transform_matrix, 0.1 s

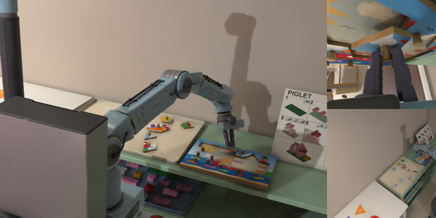R 659 -273 64, -35 -35 -87, 71 -71 0, 13. Base. Camera -910 -550 859, 86 31 -39, 37 -93 7
matrix: 0.616 0.707 -0.348 0.659 0.615 -0.708 -0.348 -0.273 -0.493 0.000 -0.870 0.064; gripper: 0.013
base: 0.000 0.000 0.000

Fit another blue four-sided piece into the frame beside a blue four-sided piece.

matrix: 0.616 0.706 -0.349 0.659 0.615 -0.708 -0.348 -0.275 -0.493 0.000 -0.870 0.053; gripper: 0.009
